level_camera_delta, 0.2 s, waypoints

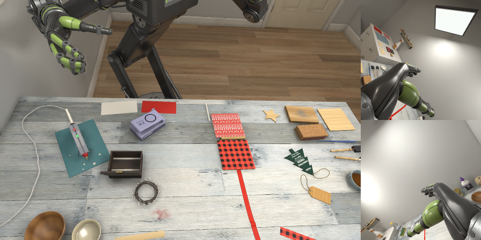R -164 307 434, 95 8 -29, -29 -4 -96, 96, tips 15 -12 123, 21 106 124, 4 106 125, -13 107 122, -28 104 102. L 306 227 712, -32 -4 -95, -95 1 32, 96, tips 15 12 123, 21 -106 124, 4 -106 125, -13 -107 122, -28 -104 102. Camera 1524, 6 79 61, 100 -8 0

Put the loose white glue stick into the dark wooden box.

R500500500500500500490i496500500m500456485r500458494l502476507 L500500500500500500500
